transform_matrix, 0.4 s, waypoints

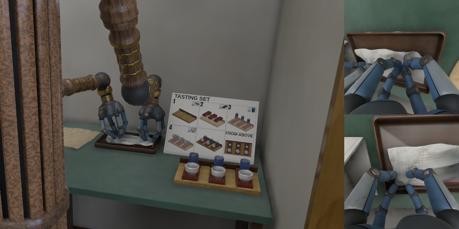R 743 -225 32, 0 0 -100, 71 70 0, 40, tips 0 -30 179, 30 0 179, 0 30 179, -30 0 179. L 687 -71 42, 0 -31 -95, -71 67 -22, 8, tips 0 18 175, 14 0 177, 4 -10 173, -4 4 181. Base. Camera -776 -558 617, 95 14 -28, 17 -98 6
right matrix: -0.703 0.711 0.001 0.743 0.711 0.703 0.005 -0.225 0.002 0.004 -1.000 0.032; gripper: 0.040; thumb: 0.000 -0.030 0.179; index: 0.030 0.000 0.179; middle: 0.000 0.030 0.179; ring: -0.030 0.000 0.179
left matrix: -0.707 -0.707 -0.002 0.687 -0.672 0.673 -0.308 -0.071 0.219 -0.217 -0.951 0.042; gripper: 0.008; thumb: 0.000 0.018 0.175; index: 0.014 0.000 0.177; middle: 0.004 -0.010 0.173; ring: -0.004 0.004 0.181
base: 0.000 0.000 0.000

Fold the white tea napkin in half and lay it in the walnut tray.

right matrix: -0.703 0.711 0.002 0.742 0.711 0.703 0.005 -0.224 0.002 0.005 -1.000 0.041; gripper: 0.041; middle: 0.000 0.031 0.179
left matrix: -0.707 -0.707 -0.002 0.686 -0.672 0.673 -0.308 -0.071 0.219 -0.217 -0.951 0.042; gripper: 0.000; thumb: 0.000 0.001 0.163; index: -0.020 0.000 0.151; middle: 0.000 0.016 0.153; ring: 0.041 0.000 0.146
